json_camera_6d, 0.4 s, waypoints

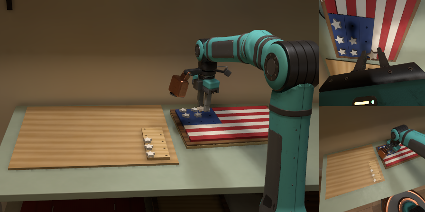R 167 1 1691, -5 90 43, 50 39 -78, 31. Camera 823, 5 -90 -43
{"arm": {"position": [0.167, 0.001, 1.691], "rotation": [0.867, -0.174, 0.466, 0.496, 0.391, -0.776], "gripper": 0.031}}

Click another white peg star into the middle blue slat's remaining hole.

{"arm": {"position": [0.213, -0.003, 1.778], "rotation": [0.859, -0.189, 0.476, 0.510, 0.394, -0.765], "gripper": 0.028}}
